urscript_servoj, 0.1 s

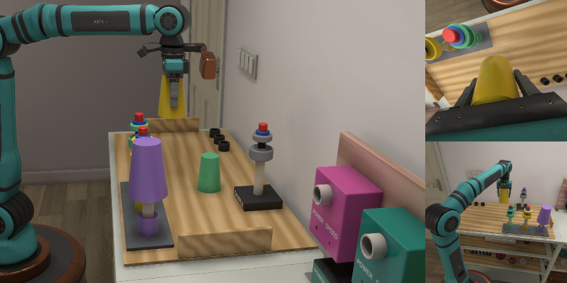R joints -8 -2 88 0 93 -22, 631 84 1089, 0 1 -100, -50 86 1, 75. Base. Camera 1162 -1150 1436, -29 90 -33, 95 32 4
servoj([-0.1429, -0.0283, 1.5353, 0.0086, 1.6308, -0.3838])
rq_move(80)
set_base([0.000, 0.000, 0.0000])

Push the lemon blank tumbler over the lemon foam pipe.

servoj([-0.0388, -0.0177, 1.4488, 0.0025, 1.7089, -0.4884])
rq_move(103)
set_base([0.000, 0.000, -0.0002])
